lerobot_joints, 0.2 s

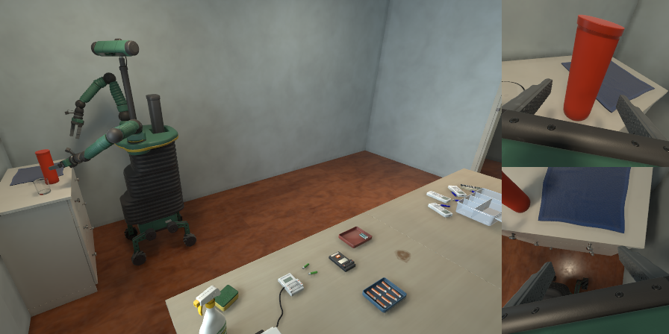R joints 71 12 56 127 10 28 -46, 463 -268 332, 38 14 -92, 35 -94 0, 107. L joints 66 81 60 119 122 15 -35, 585 108 243, 69 -65 -31, -68 -73 1, 109. Torso joints 705. Base. Camera 321 2296 981, -46 -79 -41, -86 51 -2
{"right_j1.pos": 71.4, "right_j2.pos": 11.7, "right_j3.pos": 55.9, "right_j4.pos": 126.6, "right_j5.pos": 10.0, "right_j6.pos": 28.0, "right_j7.pos": -46.0, "right_grip.pos": 98, "left_j1.pos": 65.9, "left_j2.pos": 81.2, "left_j3.pos": 60.3, "left_j4.pos": 119.5, "left_j5.pos": 122.4, "left_j6.pos": 15.1, "left_j7.pos": -34.8, "left_grip.pos": 99, "t1.pos": 705.3, "forward.pos": 0.0, "left.pos": 0.0, "turn_left.pos": 0.0}

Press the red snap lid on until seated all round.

{"right_j1.pos": 70.9, "right_j2.pos": 12.1, "right_j3.pos": 55.5, "right_j4.pos": 126.7, "right_j5.pos": 9.5, "right_j6.pos": 27.7, "right_j7.pos": -45.6, "right_grip.pos": 98, "left_j1.pos": 70.1, "left_j2.pos": 82.0, "left_j3.pos": 61.8, "left_j4.pos": 121.4, "left_j5.pos": 119.4, "left_j6.pos": 12.5, "left_j7.pos": -33.8, "left_grip.pos": 99, "t1.pos": 706.6, "forward.pos": 0.0, "left.pos": 0.0, "turn_left.pos": 0.0}
